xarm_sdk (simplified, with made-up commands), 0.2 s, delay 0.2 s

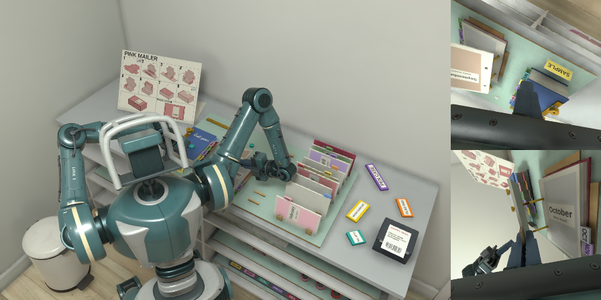R 212 -415 118, 83 47 -31, -27 -15 -95, 3. L 332 -222 147, 9 -41 -91, 76 62 -20, 0. Base. Camera -722 157 1233, 64 -34 -69, -47 -88 1
right.set_servo_cartesian([211.7, -415.4, 118.3, -107.8, 0.1, -60.7])
right.set_gripper_position(26)
left.set_servo_cartesian([331.7, -222.2, 146.6, -167.5, 21.7, 133.6])
left.set_gripper_position(0)
base.move(0.0, 0.0, 0.0)

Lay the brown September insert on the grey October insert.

right.set_servo_cartesian([212.4, -415.0, 111.9, -109.3, 0.1, -60.7])
right.set_gripper_position(3)
left.set_servo_cartesian([331.8, -222.1, 146.7, -167.5, 21.7, 133.6])
base.move(-0.1, 0.1, 0.0)
